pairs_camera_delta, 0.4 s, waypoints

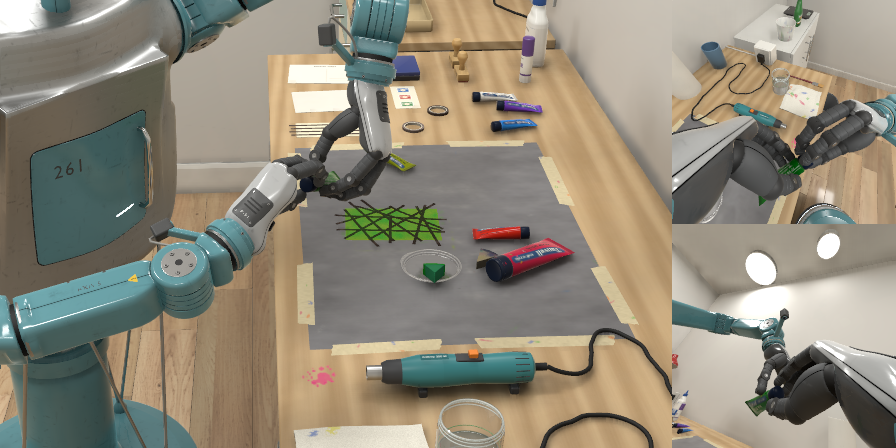R -39 -51 1408, 49 -13 86, 49 -77 -40, 17, tips 15 28 125, 21 61 126, 4 59 126. L -16 -57 1435, -68 68 29, -63 -73 25, 19, tips 15 -29 124, 23 -61 126, 7 -64 125. Camera 904, 0 -87 -50

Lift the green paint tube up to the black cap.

R: position x=+0 y=-1 z=+0 grip=+13 thumb thumb_x=+0 thumb_y=-5 thumb_z=+0 index index_x=+0 index_y=+7 index_z=+0 middle middle_x=+0 middle_y=+9 middle_z=+0 | L: position x=+0 y=+0 z=+0 grip=-15 thumb thumb_x=+1 thumb_y=-11 thumb_z=-3 index index_x=-1 index_y=+8 index_z=-3 middle middle_x=+0 middle_y=+4 middle_z=-2
